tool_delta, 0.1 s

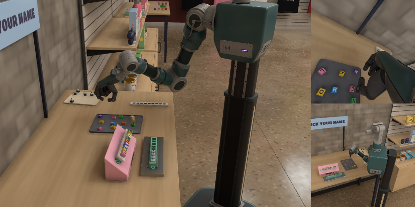R -209 584 1321, -1 100 -1, -93 -1 36, 10, tips 18 29 107, 17 65 108, 6 43 74, -10 40 66, -21 39 60. Base. Camera 678, 1 41 91, 100 -2 0

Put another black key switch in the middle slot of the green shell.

R471560508500500507501t500500500i500499500m500501500r500500499l500501500 B500500500
